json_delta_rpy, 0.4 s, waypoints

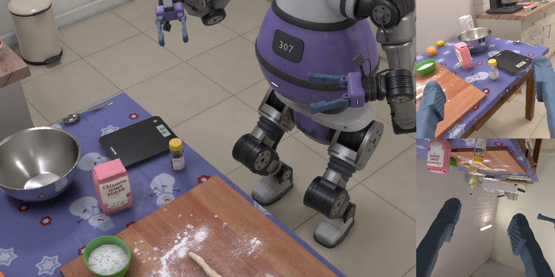R 411 -251 230, 58 74 -34, -76 64 10, 57. L 411 272 286, 64 -76 -12, -76 -65 9, 100. Camera 1427 929 1184, -52 -54 -66, -70 71 -3

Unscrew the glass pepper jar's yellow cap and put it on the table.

{"right": {"position": {"x": 88.1, "y": 85.7, "z": -20.6}, "rotation": {"roll": -11.8, "pitch": 22.7, "yaw": -10.3}}, "left": {"position": {"x": 69.4, "y": -94.4, "z": -52.1}, "rotation": {"roll": 4.0, "pitch": 1.4, "yaw": 1.6}}}
